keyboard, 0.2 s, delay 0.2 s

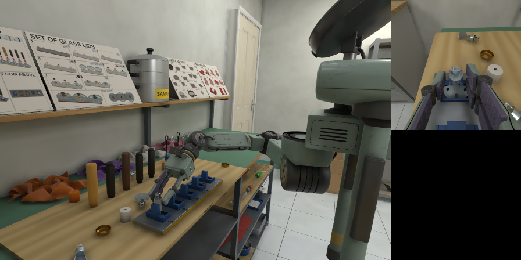R -94 336 659, -42 50 -76, -87 3 49, 34. Base. Camera 427, 1 19 98, 100 -3 0

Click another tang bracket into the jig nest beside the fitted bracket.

> d2 r8 w2 z13
